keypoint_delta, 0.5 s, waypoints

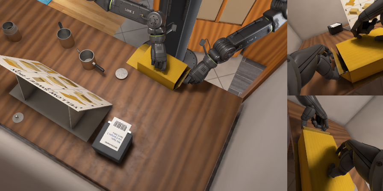R 99 908 560, 2 99 -11, 15 -11 -98, 21, tips 13 15 90, 14 60 91, 5 36 63, -8 34 56, -17 33 50. L 210 932 515, -42 90 12, 50 12 86, 16, tips 13 -19 90, 14 -60 92, 6 -36 62, -9 -34 55, -18 -33 50. Base. Camera 1758, 2 91 42, 100 -3 0

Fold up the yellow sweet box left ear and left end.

R500506502499501504500499494t503495500i500500500m499500500r500500500l500500500 L496493502503501504498500497t503501501m500500500r500500499l501500499 B500500500
